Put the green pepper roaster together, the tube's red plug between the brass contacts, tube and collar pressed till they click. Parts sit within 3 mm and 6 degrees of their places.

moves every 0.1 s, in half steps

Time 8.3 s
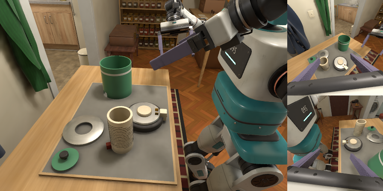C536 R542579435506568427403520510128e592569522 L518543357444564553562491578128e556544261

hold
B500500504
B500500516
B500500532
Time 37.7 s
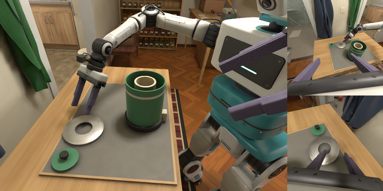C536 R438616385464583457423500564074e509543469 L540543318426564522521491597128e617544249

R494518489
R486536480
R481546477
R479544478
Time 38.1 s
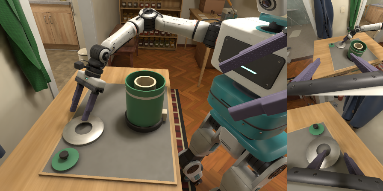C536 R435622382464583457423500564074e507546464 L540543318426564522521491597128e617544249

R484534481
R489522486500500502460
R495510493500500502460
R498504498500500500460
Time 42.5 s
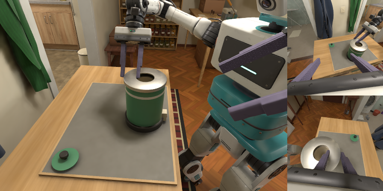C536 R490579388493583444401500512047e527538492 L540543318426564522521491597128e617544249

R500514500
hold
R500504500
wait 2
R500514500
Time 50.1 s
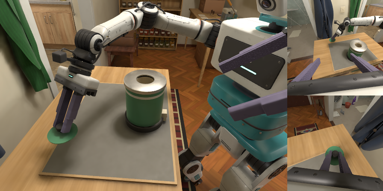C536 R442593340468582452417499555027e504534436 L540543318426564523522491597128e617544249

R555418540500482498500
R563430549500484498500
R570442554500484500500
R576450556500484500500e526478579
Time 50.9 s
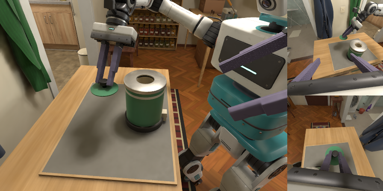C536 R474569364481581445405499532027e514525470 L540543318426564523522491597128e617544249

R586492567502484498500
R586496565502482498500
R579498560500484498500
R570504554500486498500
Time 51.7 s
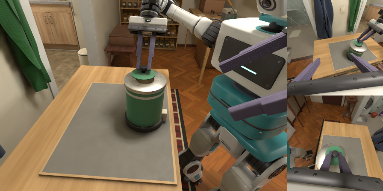C536 R503570386492582443401499513027e529536493 L540543318426564523522491597128e617544249

R509510506
hold
hold
R501508504499500496500
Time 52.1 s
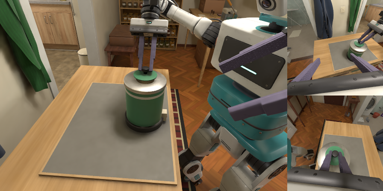C536 R504571387493582443401500512027e529537494 L540543318426564522521491597128e617544249

R502516508499500494500
R501516506
R500516502
R500514500
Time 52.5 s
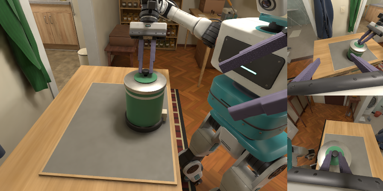C536 R504574388495581442401502512027e530539496 L540543318426564522521491597128e617544249

R502514500
hold
hold
R500506500
hold
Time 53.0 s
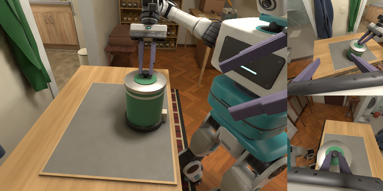C536 R504575388494581442401501512027e530540496 L540543318426564522522491597128e617544249

R500500500500500500500
hold
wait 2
R500500500500500500523
R500502500500500498500
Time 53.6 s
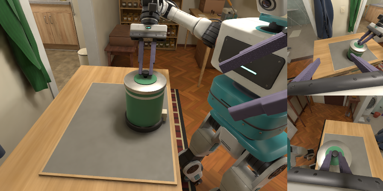C536 R504575388494581442401501512027e531540496 L540543318426564522521491597128e617544249

R500504500502500498500
R500504500502500498500
hold
R500502500
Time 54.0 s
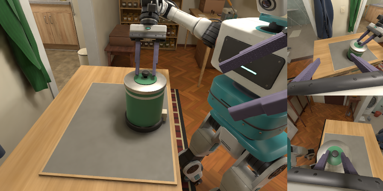C536 R504576388495581442401502512050e530539496 L540543318426564522521491597128e617544249

hold
hold
R500484512
R503466524
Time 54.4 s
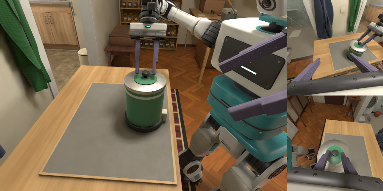C536 R504574389495581442401502512050e531540496 L540543318426564522521491597128e617544249

R503448538
R506440550
R505440558
R506448560
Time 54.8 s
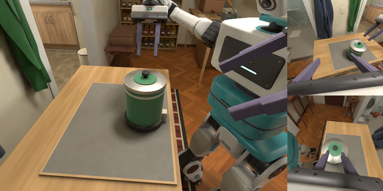C536 R505562399495581442401502512050e535541500 L540543318426564523522491597128e617544249

R506458554
R505468546
R503476534
R503484524
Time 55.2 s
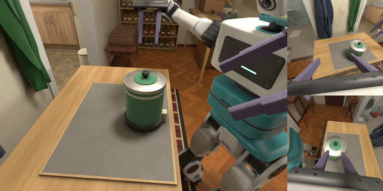C536 R506555409495581442401502512050e539543503 L540543318426564522522491597128e617544249

R502492512
hold
hold
hold
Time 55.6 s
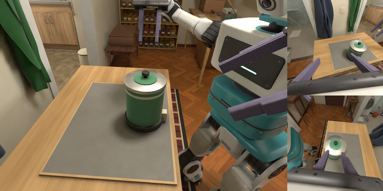C536 R507554411495581442401502512050e540543503 L540543318426564522521491597128e617544249

hold
hold
hold
hold
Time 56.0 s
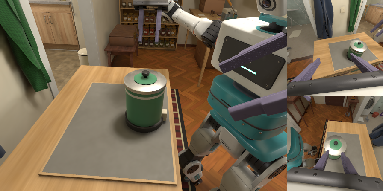C536 R507554411495581442401502512050e539543503 L540543318426564522521491597128e617544249

hold
hold
hold
hold
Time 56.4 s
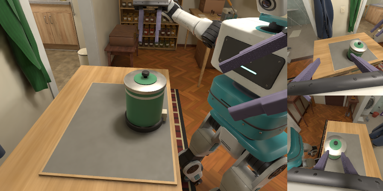C536 R507554411495581442401502512050e539543503 L540543318426564522521491597128e617544249

done
